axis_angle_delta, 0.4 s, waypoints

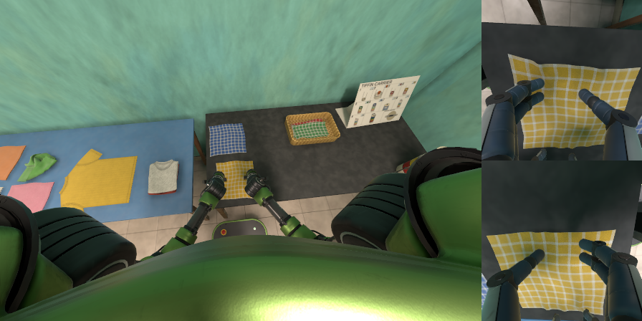R 384 -99 41, 11 0 -99, -99 7 -11, 52, tips 0 -35 146, 12 34 147, -12 34 147. L 389 78 41, 11 -1 -99, 99 -7 11, 52, tips 0 35 145, 12 -34 147, -12 -35 146. Base. Camera 93 -7 962, 43 -5 -90, -11 -99 0

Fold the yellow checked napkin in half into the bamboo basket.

right position: 3.6 -0.3 -0.7; rotation: 0.02 1.00 0.04 7.1; gripper: 5.2; thumb: 0.0 0.1 0.0; index: 0.0 0.0 0.0; middle: 0.0 0.0 0.0
left position: 3.7 0.8 -0.7; rotation: 0.10 0.99 0.07 6.9; gripper: 5.3; thumb: 0.0 0.0 0.0; index: 0.0 0.0 0.0; middle: 0.0 0.0 0.0
